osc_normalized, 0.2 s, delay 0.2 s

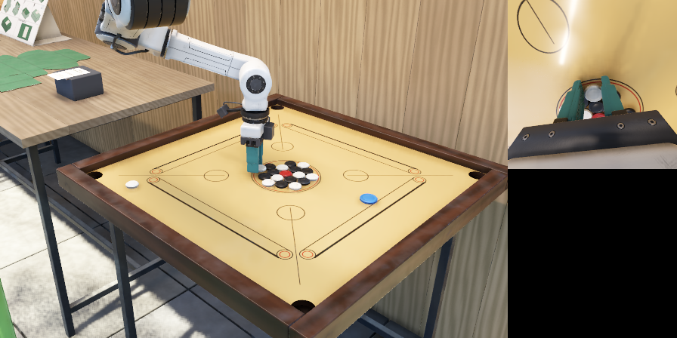R 668 112 22, 0 0 -100, 84 54 0, 30. Base. Camera -151 -767 626, 60 65 -46, 73 -68 0

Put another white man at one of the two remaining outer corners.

[0.003, -0.002, -0.004, 0.000, 0.000, 0.000, 0.02, 0.000, 0.000, 0.000]
